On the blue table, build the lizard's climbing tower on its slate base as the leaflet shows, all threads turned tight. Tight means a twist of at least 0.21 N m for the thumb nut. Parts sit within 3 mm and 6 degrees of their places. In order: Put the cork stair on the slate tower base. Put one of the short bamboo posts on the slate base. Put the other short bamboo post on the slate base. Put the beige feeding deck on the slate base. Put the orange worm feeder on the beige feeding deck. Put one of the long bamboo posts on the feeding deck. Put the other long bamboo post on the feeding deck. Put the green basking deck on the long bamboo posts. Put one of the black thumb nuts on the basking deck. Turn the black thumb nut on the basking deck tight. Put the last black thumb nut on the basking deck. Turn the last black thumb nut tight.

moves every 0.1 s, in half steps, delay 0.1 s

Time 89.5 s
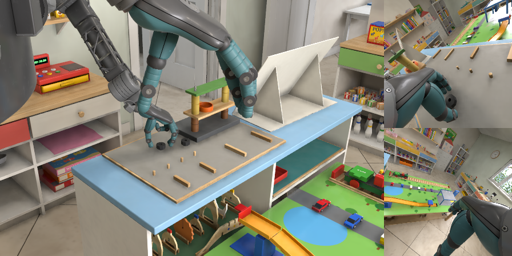C526 R500550366499600500600501507096t515488623i521606624m504606625r487607622e397505318 L478663550500600500403500476047t515484625i524423626m506423626r490460566e405554593

L500500500t500497500i500501500m500501500r500499500
Lt500495500i500503499m500503499r500500499
Lt500496500i500504500m500505500r500500501
Lt500496500i500505500
Lt500496500m500504500
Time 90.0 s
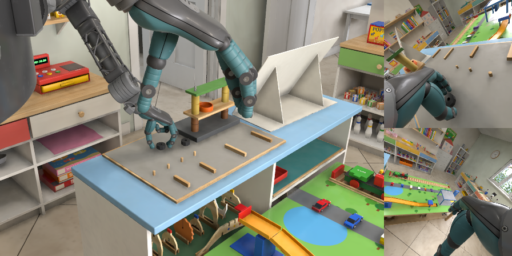C526 R500550366499600500600501507096t515488623i521606624m504606625r487607622e397505318 L478663550500600500403500476038t515480624i524427625m506427625r490460566e405555593

Li500504500m500505500
Lt499497500i500505500
Lt499497500m500504500
Lt500496500i500504500m500505500
Lt500496500i500505500m500505500
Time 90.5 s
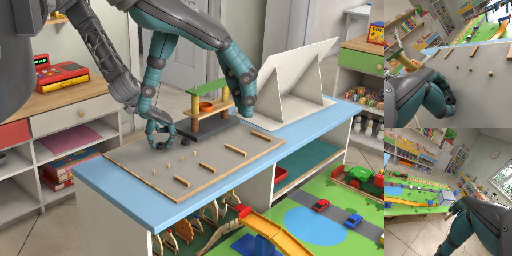C526 R500550366499600500600501507096t515488623i521606624m504606625r487607622e397505318 L478663550500600500403500476026t515475624i524434625m506434625r490460566e405555593

Lt500501500m500499500
Lt500498500i500501500m500501500
Lt501492498i500501499m500504498r500500499
L500500500t501486497i499504499m500507498r500500497
L500496502t501488497i499504499m500506498
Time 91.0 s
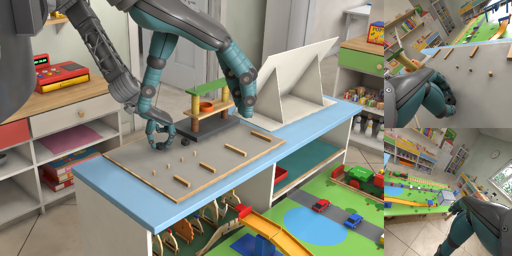C526 R500550366499600500600501507096t515488623i521606624m504606625r487607622e397505318 L478663550500600500403500476024t515475625i524436626m506436626r490460566e405555593

L502472516500494500500i499505499r500500497
L506444536500486500500r500500497
L512434566500474500500m499507498r500500497
L515440588500464500500r500500497
L517442598500460500500
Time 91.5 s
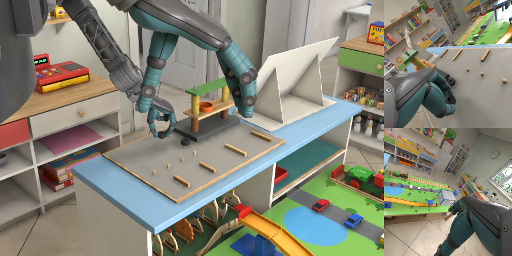C526 R500550366499600500600501507096t515488623i521606624m504606625r487607622e397505318 L479654557500600500406500466022t515473624i524436626m507436626r490460561e401547593

L517444598500460500500r500499497
L523442594502460500500
L527442588502460500500t500489497i499505498r500499498
L536442578500460500500m500507497r500499498
L544444568500460500500t500488497
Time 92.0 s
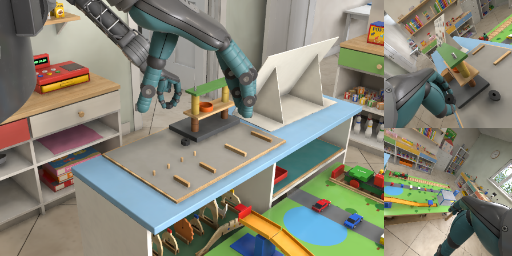C526 R500550366499600500600501507096t515488623i521606624m504606625r487607622e397505318 L483641580500600500422500437022t515473624i524436626m506436626r490459558e395538593

L556444554502460500500r500499499
L564444544502460500500
L576444534500460500500t500487497r499499499
L584444525500460500500t500486497i500506499m500507497
L594444515502462500500
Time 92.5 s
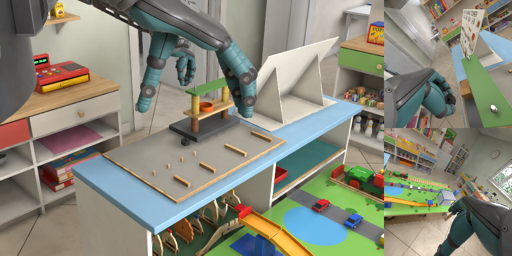C526 R500550366499600500600501507096t515488623i521606624m504606625r487607622e397505318 L499624596500600499453499412022t515473624i523437625m506436626r490457556e403545593

L598444507502462500500m500508497e606562481
L602444503502460500500t500486496i499506498
L600448503502460500500
L580482502502468500500
L556514502502478500500
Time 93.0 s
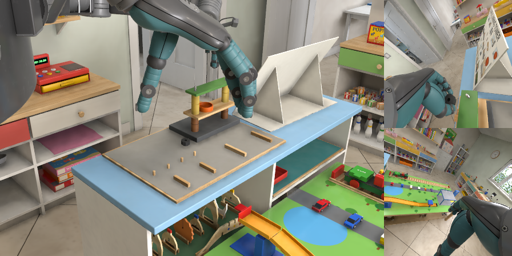C526 R500550366499600500600501507096t515488623i521606624m504606625r487607622e397505318 L525610599499600499487499401022t515473624i524437625m506436626r489457555e430560587

L528532502502488500500
L510530502
L502520502
hold
L500500500
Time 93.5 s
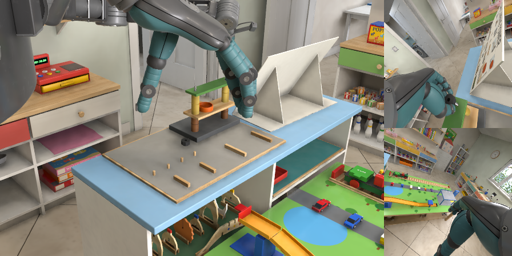C526 R500550366499600500600501507096t515488623i521606624m504606625r487607622e397505318 L532614599499600500498500400022t515473624i524437625m506436626r489457555e440565582

hold
L498502500
L498512502
L498524504500500498500
L498532502
L500530502
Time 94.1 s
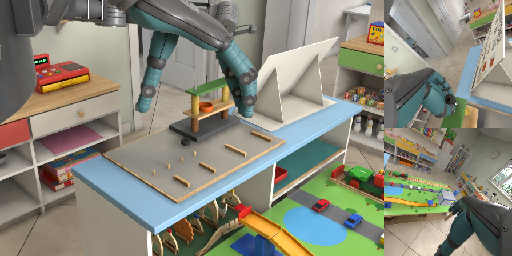C526 R500550366499600500600501507096t515488623i521606624m504606625r487607622e397505318 L532617599500600500498500400022t515473624i524437625m506436626r489457555e440566582

L500520500
hold
hold
L498502498500502502500t501489498i499504499m500506498
L500500498500512502500t500496499i500501499m500502499
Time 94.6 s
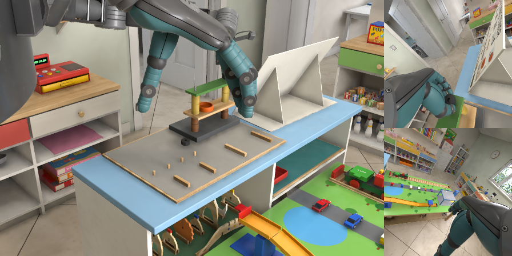C526 R500550366499600500600501507096t515488623i521606624m504606625r487607622e397505318 L532621599501600500498500400022t515473624i524437625m506436626r489457555e440567582

L500500498500546500500t499500500i500501500m500501500
L498502498500580500500t499500500i500501500m500501500
L498502498500598500500m500501500
L500500498498600500500
L500500498498598500500t499498500e440460524
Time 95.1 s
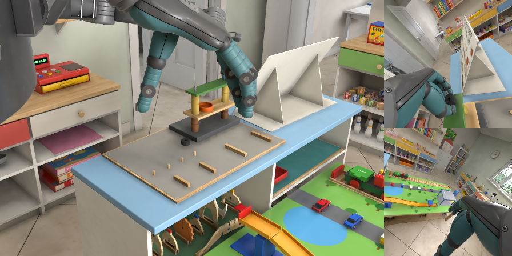C526 R500550366499600500600501508096t515488623i521606624m504606625r487607622e397505318 L532621599499600500451500413024t515475625i524436626m507435626r489457555e429563587

L500500498498596500500
L500500498498588500500t499497499i499503499m500502499
L500500498498578498500i499504499
L500500500498574498500
L500500500500572500500t500497499i500505499m500503499
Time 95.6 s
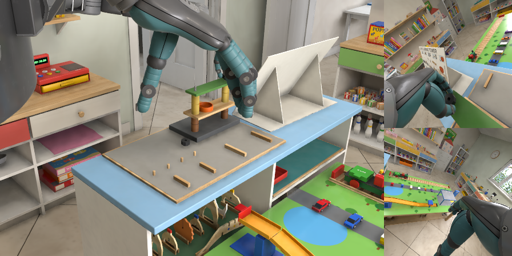C526 R500550366499600500600501507096t515488623i521606624m504606625r487607622e397505318 L532621599499600500403499476024t515474624i524435626m506435626r489457555e419557591

L500500500500572500500t501495499i499503499r501503510
L498500498498574500500t501491498i499505498m500505498r501502508
L498502500498580502500t501489498i499506499m500506498r500501503
L500502498500580502500
L500500498500552500500t500489497i499508498m500507497
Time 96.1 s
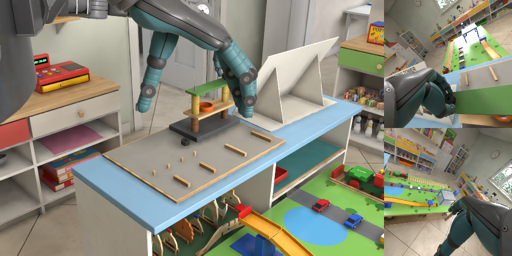C526 R500550366499600500600501507096t515488623i521606624m504606625r487607622e397505318 L532621599500600500406500534023t515473624i524435625m506435626r490459563e426561588

L498500498500520500500t500490498i499506498m500506498r500499497
L498500498500504500500t501492498i499504498m500504498
L498500500t501494499i499503499m500503499
hold
Lt501496499i500502499m500503499
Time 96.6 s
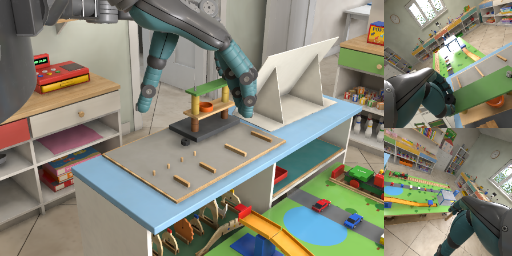C526 R500550366499600500600501507096t515488623i521606624m504606625r487607622e397505318 L532621599500600500422500562023t514474624i524435625m507435626r490458558e432564586

L498500500500496500500t500498500i500501500m500501500
L500500500502492500500t500501500i500499500m500499500
L500500500502490502500t500503500i500497500m500497500
L500502500500484500500t500505500i500495500m500495500
L500500500500462500500m500496500
L498500502502436500500t501501500i500496500m500496500r500501503
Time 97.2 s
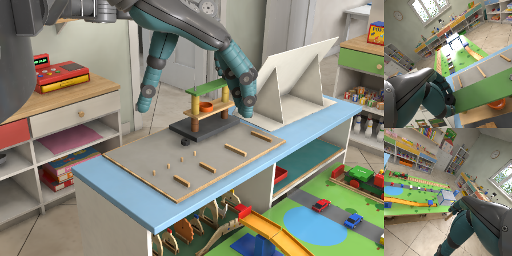C526 R500550366499600500600501507096t515488623i521606624m504606625r487607622e397505318 L532621599500600500418500558028t514476624i524433625m507433626r490458558e430563587

L498500500502424500500r500501505
L500500500500424498500r500501506
L502500498500428498500r500501505
L500500498500428498500m500500499
L500498498500426498500
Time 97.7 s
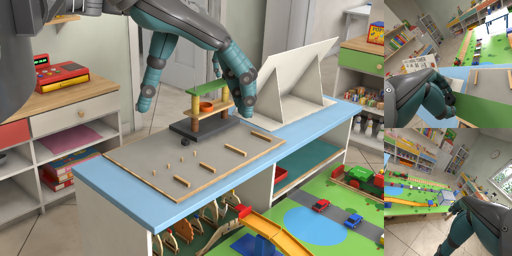C526 R500550366499600500600501507096t515488623i521606624m504606625r487607622e397505318 L532622599499600501400499497034t515478624i524429625m507428626r490460564e420558591

L502500500500422498500r500500501
L502498500500418498500
L502498500500406500500
L502500500500392500500
L502500500502386500500e580534466
